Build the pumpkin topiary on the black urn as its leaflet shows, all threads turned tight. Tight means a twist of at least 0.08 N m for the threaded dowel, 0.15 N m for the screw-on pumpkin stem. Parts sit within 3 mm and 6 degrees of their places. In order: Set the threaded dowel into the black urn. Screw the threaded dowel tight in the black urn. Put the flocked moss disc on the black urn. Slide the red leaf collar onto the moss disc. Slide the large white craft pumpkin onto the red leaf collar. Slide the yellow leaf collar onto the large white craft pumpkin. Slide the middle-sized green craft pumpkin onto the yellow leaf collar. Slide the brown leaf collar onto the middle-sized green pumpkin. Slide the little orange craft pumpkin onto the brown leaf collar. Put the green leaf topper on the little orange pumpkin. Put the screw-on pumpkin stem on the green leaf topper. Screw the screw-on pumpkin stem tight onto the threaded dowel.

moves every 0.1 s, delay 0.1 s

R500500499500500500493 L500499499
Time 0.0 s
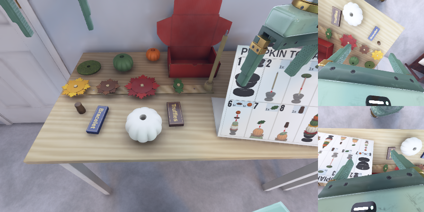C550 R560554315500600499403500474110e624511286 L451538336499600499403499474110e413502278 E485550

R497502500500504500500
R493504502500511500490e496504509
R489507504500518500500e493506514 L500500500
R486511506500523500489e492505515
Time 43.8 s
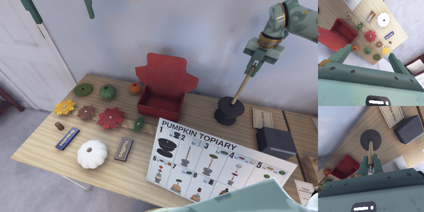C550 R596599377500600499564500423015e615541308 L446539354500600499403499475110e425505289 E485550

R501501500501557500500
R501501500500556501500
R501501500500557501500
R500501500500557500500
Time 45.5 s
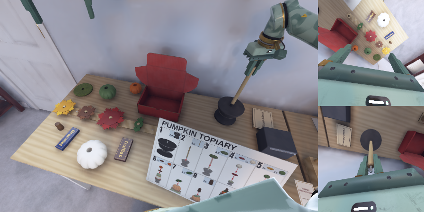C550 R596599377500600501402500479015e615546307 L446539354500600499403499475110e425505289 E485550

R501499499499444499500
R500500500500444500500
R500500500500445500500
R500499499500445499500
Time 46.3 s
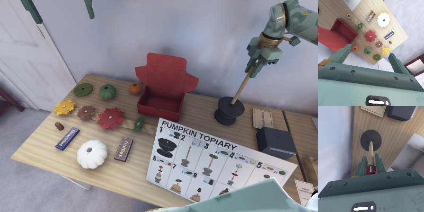C550 R596599377500600500530500405024e616543307 L446539354500600499403499475110e425505289 E485550

R500499500500445499500
R500499499500445500500
R500499500500444500500
R500499500500445500500
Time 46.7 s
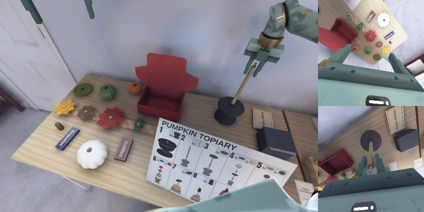C550 R596599377500600500591500458024e616541307 L446539354500600499403499475110e425505289 E485550

R499500499500445500500
R500499499500448500483
R500499499500467500500
hold
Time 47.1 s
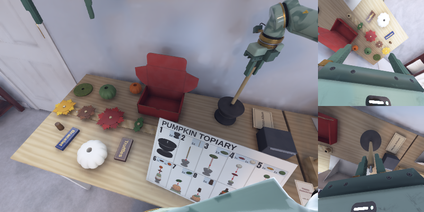C550 R596599377500600500594500534015e616540307 L446539354500600499403499475110e425505289 E485550

hold
hold
hold
R500500500500507500500
R500500500500514500500
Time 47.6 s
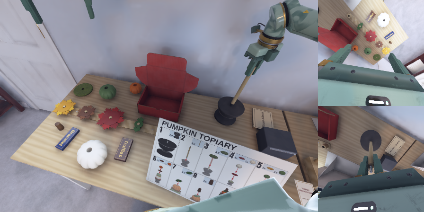C550 R596599377500600500593500537015e616539307 L446539354500600499403499475110e425505289 E485550

R500500500500516500500
R501500500500515500500
R501500499501510500500
hold
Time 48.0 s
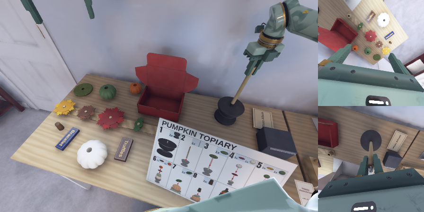C550 R596599377500600500599500517015e615540308 L446539354500600499403499475110e425505289 E485550

hold
R500500500500507500500
R500500500500514500500
R500500499500516500500
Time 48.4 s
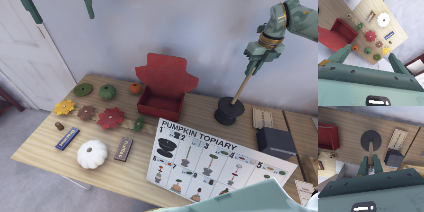C550 R596599377500600500599500510015e616540307 L446539354500600499403499475110e425505289 E485550

R500500499500515500500
R500500500500510500500
hold
hold
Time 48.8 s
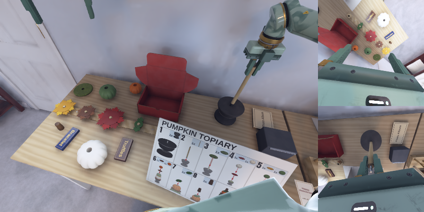C550 R596599377500600500600500490015e616540307 L446539354500600499403499475110e425505289 E485550

hold
hold
R500500500500507500500
R500500500500514500500
R500500499500516500500
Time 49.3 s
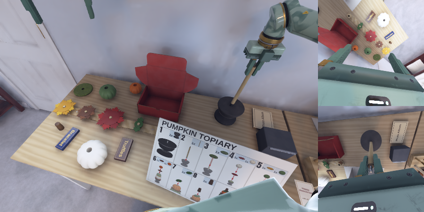C550 R596599377500600500599500485015e616541307 L446539354500600499403499475110e425505289 E485550

R500500499500515500500
R500500499500510500500
hold
hold
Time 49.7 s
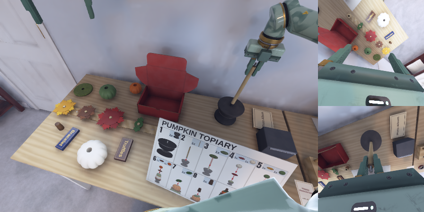C550 R596599377500600500594500466015e616541307 L446539354500600499403499475110e425505289 E485550

R500500500500500500529 L493508496499507501500
L485518492498514501500
R500498500 L478527489497520501500
R500495500 L474532487496524502500
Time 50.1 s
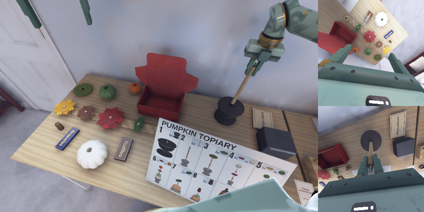C550 R596599377500600500594500466015e615541307 L443543353498600497401498485110e420507288 E485550

R500486499 L473533486496526502500
R500476499 L473533485496527502500
R500466499 L472534485495526502500
R499460500500500500505 L471535486495526502500
